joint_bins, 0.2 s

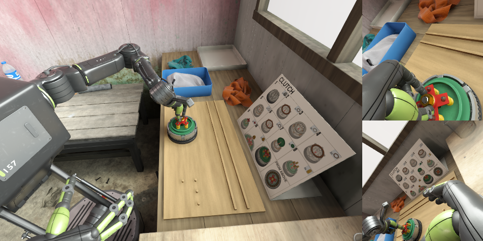R joints 38 32 -13 124 81 -68 87, 427 -48 1133, -19 97 -11, 96 16 -24, 96, tips 15 -12 123, 21 106 124, 4 106 125, -13 107 122, -28 104 102. L joints 91 69 -97 113 57 -106 122, 430 423 919, 1 1 -100, -15 -99 -1, 9, tips 15 -29 125, 15 -63 126, 6 -43 74, -10 -40 66, -21 -39 59. Torso joints 382. Base. Camera 648 -151 1477, -26 68 -69, 95 32 -4

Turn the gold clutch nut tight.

128 128 128 128 128 128 128 255 128 128 128 128 128 128 128 128 128 128 128 128 128 128 128 128 146 128 144 112 157 81 0 128 123 126 129 132 127 128 128 126 128 128 127 128 128 127 128 128 128 128
